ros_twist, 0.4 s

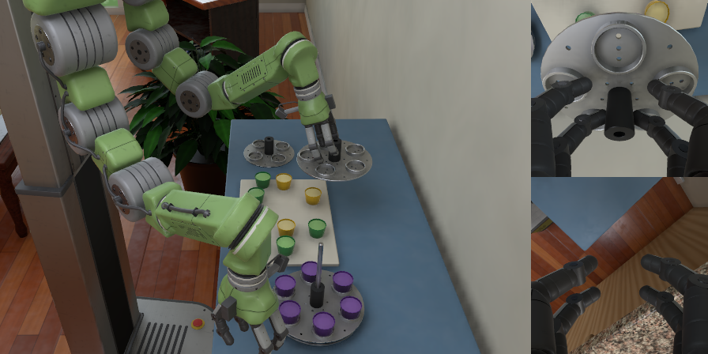R 427 -494 183, 0 1 -100, 84 -55 0, 42, tips 19 -29 146, 18 29 147, -18 29 147, -18 -29 146. L 542 47 231, 34 -1 -94, 4 100 1, 54, tips 18 35 147, 18 -35 147, -18 -18 145, -18 20 145. Base. Camera 518 -1054 919, -9 81 -58, 99 12 0

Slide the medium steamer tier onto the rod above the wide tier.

right_twist: {linear: {x: 0.000, y: -0.001, z: 0.000}, angular: {x: 0.00, y: 0.00, z: 0.00}}
right_gripper: {position: 0.042}
right_thumb: {thumb_x: 0.000, thumb_y: 0.000, thumb_z: 0.000}
right_index: {index_x: 0.000, index_y: 0.000, index_z: 0.000}
right_middle: {middle_x: 0.000, middle_y: 0.000, middle_z: 0.000}
right_ring: {ring_x: 0.000, ring_y: 0.000, ring_z: 0.000}
left_twist: {linear: {x: -0.013, y: -0.190, z: 0.066}, angular: {x: 0.00, y: 0.01, z: -0.22}}
left_gripper: {position: 0.053}
left_thumb: {thumb_x: 0.000, thumb_y: 0.000, thumb_z: 0.000}
left_index: {index_x: 0.000, index_y: 0.000, index_z: 0.000}
left_middle: {middle_x: 0.000, middle_y: 0.000, middle_z: 0.000}
left_ring: {ring_x: 0.000, ring_y: 0.000, ring_z: 0.000}
cmd_vel: {linear: {x: 0.000, y: 0.000}, angular: {z: 0.000}}
